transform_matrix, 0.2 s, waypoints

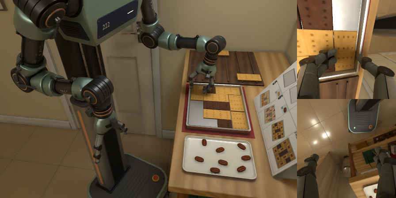R 202 -240 98, 0 0 -100, 0 100 0, 126, tips 0 -75 146, 12 74 147, -12 74 147. L 328 280 41, -23 -9 -97, -91 -33 24, 46, tips 0 32 145, 12 -31 146, -12 -30 146. Base. Camera 630 -623 728, -43 65 -62, 86 51 -6
right matrix: -1.000 0.000 0.001 0.202 0.000 1.000 -0.001 -0.240 -0.001 -0.001 -1.000 0.098; gripper: 0.126; thumb: 0.000 -0.075 0.146; index: 0.012 0.074 0.147; middle: -0.012 0.074 0.147
left matrix: 0.342 -0.912 -0.225 0.328 -0.940 -0.331 -0.086 0.280 0.004 0.241 -0.970 0.041; gripper: 0.046; thumb: 0.000 0.032 0.145; index: 0.012 -0.031 0.146; middle: -0.012 -0.030 0.146
base: 0.000 0.000 0.000

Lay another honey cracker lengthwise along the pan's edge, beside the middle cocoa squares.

right matrix: -1.000 0.000 0.000 0.203 0.000 1.000 -0.002 -0.240 0.000 -0.002 -1.000 0.098
left matrix: 0.333 -0.923 -0.193 0.329 -0.943 -0.326 -0.071 0.281 0.003 0.206 -0.979 0.048; middle: -0.012 -0.031 0.146
